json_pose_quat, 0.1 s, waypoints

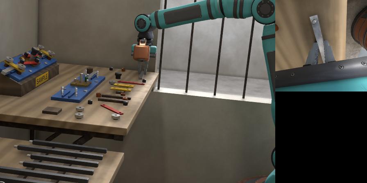R 748 -172 21, 0 0 -100, -99 -16 0, 16. Camera 250 1839 447, 24 -94 -24, -96 -26 7
{"arm": {"position": [0.748, -0.172, 0.021], "rotation": [0.001, -0.761, 0.648, 0.001], "gripper": 0.016}}

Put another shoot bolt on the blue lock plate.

{"arm": {"position": [0.749, -0.165, 0.080], "rotation": [0.002, -0.761, 0.648, 0.000], "gripper": 0.000}}
